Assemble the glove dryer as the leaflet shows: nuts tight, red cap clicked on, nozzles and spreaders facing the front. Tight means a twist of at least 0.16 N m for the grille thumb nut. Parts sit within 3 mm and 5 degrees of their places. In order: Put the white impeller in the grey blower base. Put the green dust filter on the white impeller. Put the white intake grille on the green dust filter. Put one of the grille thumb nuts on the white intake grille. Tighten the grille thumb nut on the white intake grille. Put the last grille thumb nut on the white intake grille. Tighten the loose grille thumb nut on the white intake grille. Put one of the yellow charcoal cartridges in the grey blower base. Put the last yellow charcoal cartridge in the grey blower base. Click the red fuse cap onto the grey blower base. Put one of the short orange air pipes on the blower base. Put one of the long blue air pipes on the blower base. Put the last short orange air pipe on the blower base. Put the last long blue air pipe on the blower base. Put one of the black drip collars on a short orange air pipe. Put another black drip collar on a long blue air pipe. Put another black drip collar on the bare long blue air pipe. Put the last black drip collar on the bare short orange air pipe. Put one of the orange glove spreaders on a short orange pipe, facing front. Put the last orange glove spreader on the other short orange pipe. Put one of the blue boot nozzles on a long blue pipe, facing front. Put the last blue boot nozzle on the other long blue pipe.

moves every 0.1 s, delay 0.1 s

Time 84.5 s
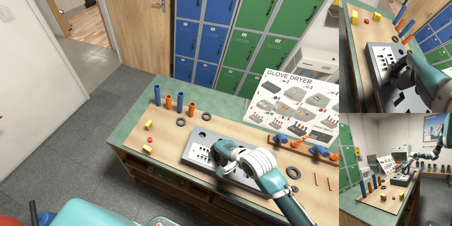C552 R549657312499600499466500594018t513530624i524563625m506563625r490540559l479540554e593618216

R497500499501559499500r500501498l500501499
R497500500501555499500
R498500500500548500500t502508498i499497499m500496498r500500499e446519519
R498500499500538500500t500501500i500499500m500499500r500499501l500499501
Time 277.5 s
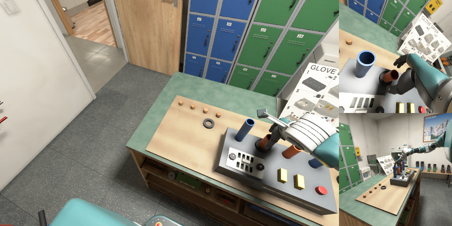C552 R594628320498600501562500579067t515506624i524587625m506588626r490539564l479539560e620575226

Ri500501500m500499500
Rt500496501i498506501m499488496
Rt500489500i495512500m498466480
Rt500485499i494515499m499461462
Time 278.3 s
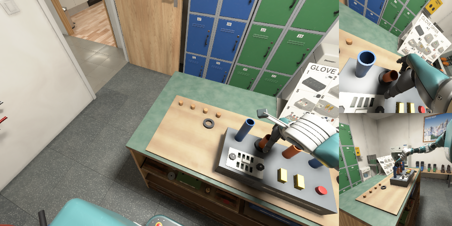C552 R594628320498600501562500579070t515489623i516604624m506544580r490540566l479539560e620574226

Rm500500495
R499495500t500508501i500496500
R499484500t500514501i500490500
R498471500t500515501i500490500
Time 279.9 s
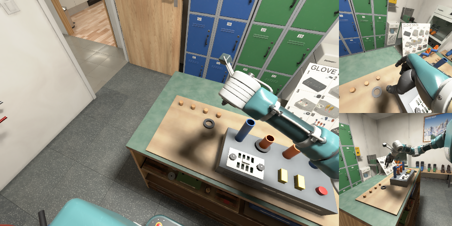C552 R558607349491590542596497528044t515506624i515587626m506543574r490540566l478539560e601581266

R475545518508512504500e471528511
R483549511506507503500e478527502
R491552506503504501500e485524496
R495553502e489522493
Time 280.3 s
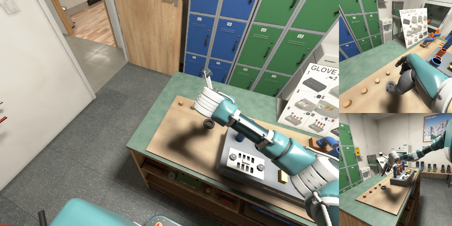C552 R549626356493585552599500513044t515506624i515587626m506543574r490540566l478539560e589593272

R497552500501501500500e491520492
R498546499e492517492
R499534499e494512494
R499522499
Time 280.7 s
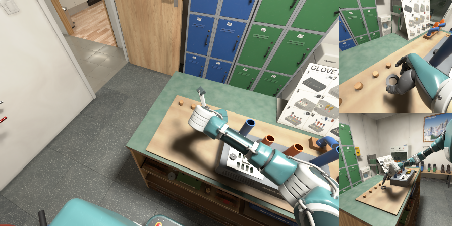C552 R549646357494585553599500511044t515506624i515587626m506543574r490540566l478539560e584601269

R499510500
R499505499
hold
hold
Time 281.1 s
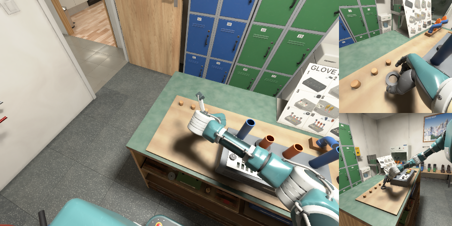C552 R549650357494585553599500512044t515506624i515587626m506543574r490540566l478539560e583603268

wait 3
R499508500
R499517500
R498520500499499500500
R498515500t500502500i500498500
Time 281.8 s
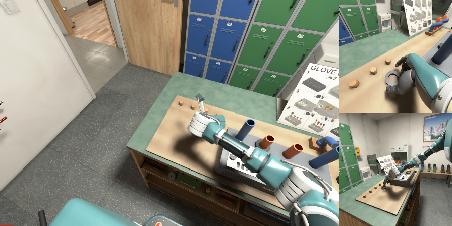C552 R549654357494585553599500512044t515506624i515587626m506543574r490540566l478539560e582605268

R498510500t500504500i500495500
R499505499
R499502500t500504500i500495500
Rt500504500i500495500
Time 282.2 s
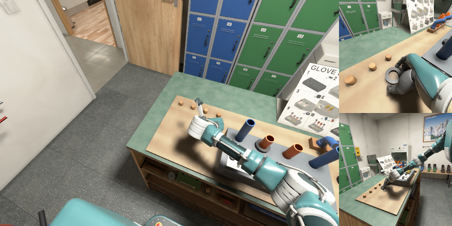C552 R548658357493585552599500512039t515509624i515583626m506543574r490540566l478539560e581606267

Ri500495500
Rt500504500i500495500
Ri499500500
Rt500505500i500496500r500500499l501500499
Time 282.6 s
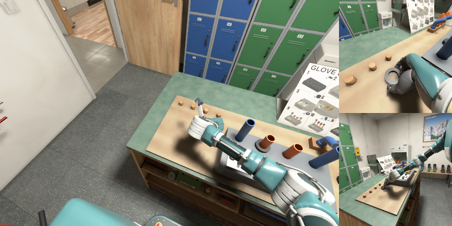C552 R548658357493585552599501513036t515510625i515579626m506543574r490540566l478539560e581606267

Rt500510500i501490499m500500497r500500497l501500497
R499493499t500515499i501485498e503495503
R499481499m500500497r500500497l501500497e506491504
R499464500t501516498i501485497m500500497r500500497l500500498e509487506
R498451500i502485497m500500497r500500497l500500498e510484507
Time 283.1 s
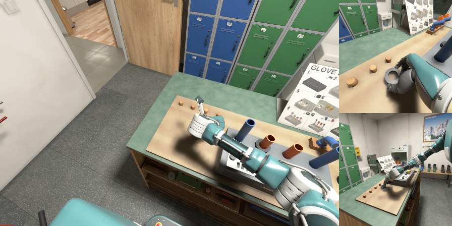C552 R549654357493585552599500512033t515512625i515577626m506543571r490540563l479539557e582604268

R498443500m500500497r500500497l500500498e510481509
R499441499m501500497r500500497l501501498e509479509
R501442496500499499500e511478507
R505443491500498499500m500500497r500501498l500501498e515478503
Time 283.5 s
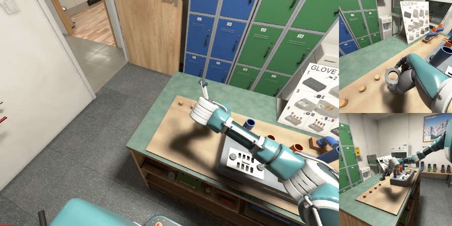C552 R549631357493585552599500512033t515512625i516577625m506543567r490540559l479540554e586597271

R512448482501496498500e523478495
R520452472501493496500
R527460463501491494500m500501498r500501499l500501498
R531468456501489493500
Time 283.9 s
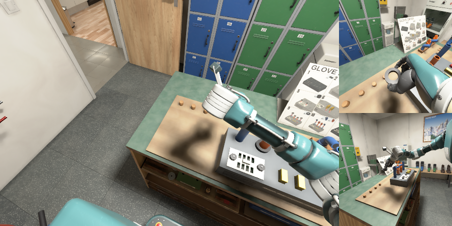C552 R555610349493585553598496520033t515512625i516577625m506543565r490540558l479541552e596588268

R533478453501489493500e543481448
R534485453501489494500t502516498m500501499r499501499e541480439
R526496463501491495500e531485445
R514509478500494497500
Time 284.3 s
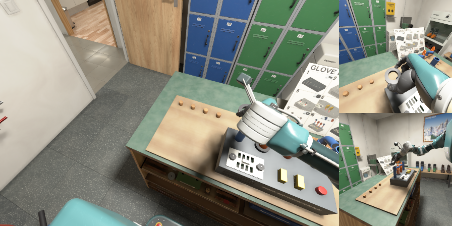C552 R569602331492584553593487534034t515512624i516577625m506545563r490542557l478542551e612581249

R503514492r500501499
R499510499
R499505500
hold
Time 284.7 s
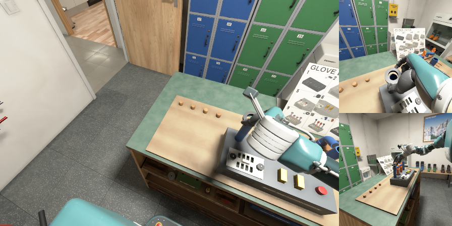C552 R571607327492584553592486537034t515512624i516577625m506545562r490543556l478542551e616580240

hold
hold
hold
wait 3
R499502500501500499500
